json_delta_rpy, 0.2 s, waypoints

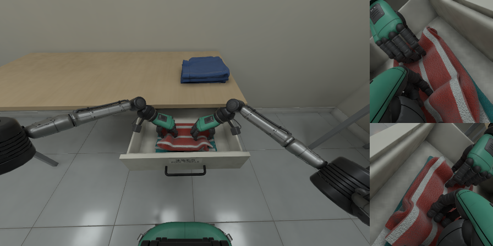R 533 -86 695, 0 1 -100, 0 100 1, 46, tips 15 16 124, 21 78 125, 4 77 125, -12 76 122, -27 78 109. L 547 81 692, 0 -2 -100, 0 100 -2, 29, tips 15 -16 124, 15 -78 125, 6 -44 74, -10 -40 66, -21 -39 60. Base. Head 0 35. Camera 188 0 1198, 66 0 -75, 0 -100 0

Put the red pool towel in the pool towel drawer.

{"right": {"position": {"x": 0.1, "y": -3.1, "z": -0.8}, "grip": 0.55, "thumb": {"thumb_x": 0.1, "thumb_y": -0.9, "thumb_z": 0.1}, "index": {"index_x": 0.0, "index_y": 5.3, "index_z": 0.0}, "middle": {"middle_x": 0.0, "middle_y": 5.4, "middle_z": 1.1}, "ring": {"ring_x": 0.0, "ring_y": 3.3, "ring_z": 0.0}, "little": {"little_x": 0.0, "little_y": 3.3, "little_z": 0.0}}, "left": {"position": {"x": -0.5, "y": 2.8, "z": -0.3}, "rotation": {"roll": 0.1, "pitch": 0.0, "yaw": 0.0}, "grip": 0.36, "thumb": {"thumb_x": 0.0, "thumb_y": 1.8, "thumb_z": 0.0}, "index": {"index_x": 0.1, "index_y": -6.4, "index_z": 0.0}, "middle": {"middle_x": -0.1, "middle_y": -0.3, "middle_z": -0.5}, "little": {"little_x": -0.2, "little_y": -0.1, "little_z": -0.3}}, "base": {"forward": 0.0, "left": -0.2, "turn_left": 0.0}}
